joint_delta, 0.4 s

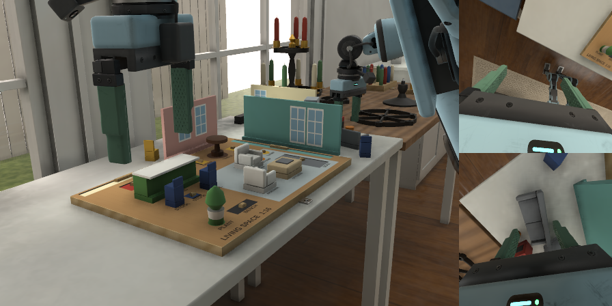R joints 124 97 -110 104 -94 78 -146, 351 -578 75, 0 0 -100, 45 89 0, 68. L joints 8 113 29 122 113 -86 40, 385 376 269, 0 1 -100, 0 -100 -1, 110. Torso joints 409. Base. Camera 119 770 393, 40 -87 -30, -91 -41 -3

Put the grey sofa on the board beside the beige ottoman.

R486493489494498475507500 B500500500
